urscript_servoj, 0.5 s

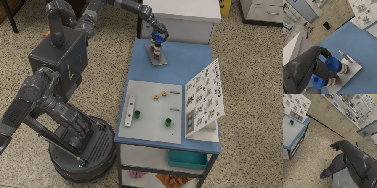R joints 121 89 -61 119 -81 107 -148, 301 -399 427, 0 0 -100, 100 0 0, 96, tips 15 -12 123, 21 106 124, 4 106 125, -13 107 122, -28 104 102. L joints 51 103 -56 103 80 -45 28, 395 572 177, 0 0 -100, -95 -31 0, 52, tips 15 -13 125, 24 -79 125, 6 -80 125, -10 -43 56, -22 -42 51. Torso joints 259. Base. Camera 708 -855 1283, -18 63 -76, 95 32 3
servoj([2.1109, 1.5467, -1.0634, 2.0824, -1.4086, 1.8647, -2.5847]) # right
rq_move(0) # right
set_thumb([0.015, -0.012, 0.123]) # right
set_index([0.021, 0.106, 0.124]) # right
set_middle([0.004, 0.106, 0.125]) # right
set_ring([-0.013, 0.107, 0.122]) # right
set_little([-0.028, 0.104, 0.102]) # right
servoj([0.8851, 1.8041, -0.9845, 1.8051, 1.3985, -0.7912, 0.4944]) # left
rq_move(117) # left
set_thumb([0.015, -0.013, 0.125]) # left
set_index([0.024, -0.079, 0.125]) # left
set_middle([0.006, -0.080, 0.125]) # left
set_ring([-0.010, -0.043, 0.056]) # left
set_little([-0.022, -0.042, 0.051]) # left
set_torso([0.259])
set_base([0.000, 0.000, 0.0000])

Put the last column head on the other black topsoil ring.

servoj([0.8725, 1.7997, -1.0060, 1.8060, 1.3783, -0.7593, 0.5117]) # left
rq_move(156) # left
set_thumb([0.016, -0.027, 0.122]) # left
set_index([0.023, -0.071, 0.124]) # left
set_middle([0.006, -0.073, 0.124]) # left
set_ring([-0.010, -0.043, 0.055]) # left
